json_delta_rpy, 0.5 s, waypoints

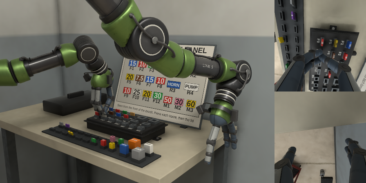R 569 -399 5, 0 0 -100, 100 0 0, 126, tips 0 -75 146, 12 74 147, -12 74 147. L 490 15 73, 0 0 -100, 100 3 0, 0, tips 0 5 143, 12 -3 145, -12 -3 144. Base. Camera -225 -773 376, 73 64 -22, 66 -75 -1

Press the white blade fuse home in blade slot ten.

{"right": {"position": {"x": -0.9, "y": -0.1, "z": 0.5}, "rotation": {"roll": 0.0, "pitch": -0.1, "yaw": 0.0}}, "left": {"position": {"x": 0.8, "y": -0.9, "z": 11.9}, "grip": 0.05, "thumb": {"thumb_x": 0.0, "thumb_y": 9.4, "thumb_z": 1.9}, "index": {"index_x": 0.0, "index_y": -10.3, "index_z": 0.7}, "middle": {"middle_x": 0.0, "middle_y": -9.7, "middle_z": 1.9}}, "base": {"forward": 0.1, "left": 0.1, "turn_left": 0.0}}
